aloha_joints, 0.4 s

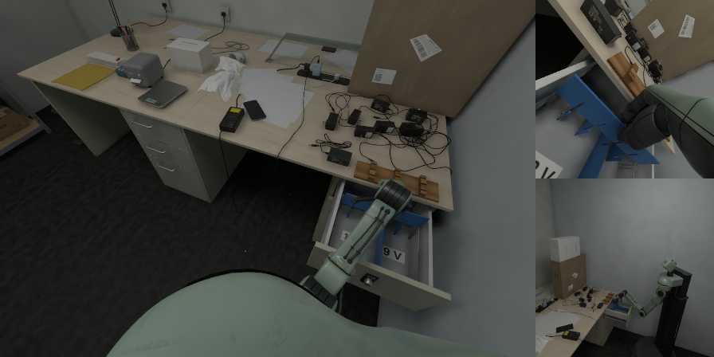R joints 62 21 99 0 -76 -27, 379 -563 147, -17 -26 -95, 76 -65 5, 0, tips 19 47 148, 31 63 150, 7 65 149, -13 52 67. Torso joints 462. Base. Head -18 52. Camera 102 -24 858, 59 -19 -79, -31 -95 0
[1.083, 0.360, 1.724, 0.003, -1.333, -0.468, 0.00, 0.019, 0.047, 0.148, 0.031, 0.063, 0.150, 0.007, 0.065, 0.149, -0.013, 0.052, 0.067, 0.462, 0.000, 0.000, 0.000, -0.314, 0.904]

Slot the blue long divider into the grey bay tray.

[1.079, 0.334, 1.726, -0.021, -1.282, -0.412, 0.00, 0.021, 0.067, 0.140, 0.028, 0.052, 0.146, 0.007, 0.057, 0.145, -0.013, 0.052, 0.067, 0.462, 0.000, 0.000, 0.000, -0.314, 0.904]
